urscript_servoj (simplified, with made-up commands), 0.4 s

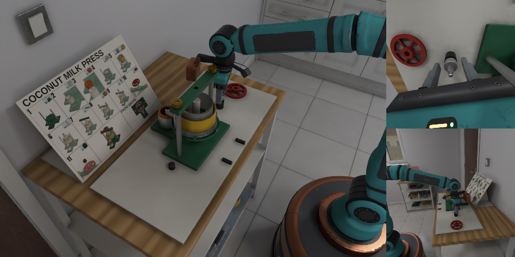R joints -10 3 107 0 70 -13, 660 105 68, 0 0 -100, -40 92 0, 51. Camera 183 838 792, 44 -53 -72, -77 -64 0
servoj([-0.1730, 0.0449, 1.8611, -0.0005, 1.2288, -0.2333])
rq_move(137)

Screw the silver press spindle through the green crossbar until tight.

rq_move(255)
